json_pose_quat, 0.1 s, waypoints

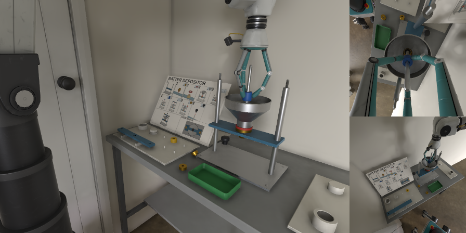R 485 -448 261, 0 0 -100, 82 -58 0, 25, tips 0 -19 199, 16 9 198, -17 9 199. Base. Camera -224 -468 402, 88 36 -32, 38 -93 0
{"arm": {"position": [0.485, -0.448, 0.261], "rotation": [0.002, -0.888, -0.460, -0.002], "gripper": 0.025, "thumb": [0.000, -0.019, 0.199], "index": [0.016, 0.009, 0.198], "middle": [-0.017, 0.009, 0.199]}, "base": [0.000, 0.000, 0.000]}

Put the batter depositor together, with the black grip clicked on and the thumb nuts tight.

{"arm": {"position": [0.486, -0.448, 0.261], "rotation": [-0.003, -0.888, -0.460, 0.003], "gripper": 0.011, "thumb": [0.000, -0.019, 0.198], "index": [0.015, 0.008, 0.198], "middle": [-0.015, 0.009, 0.198]}}
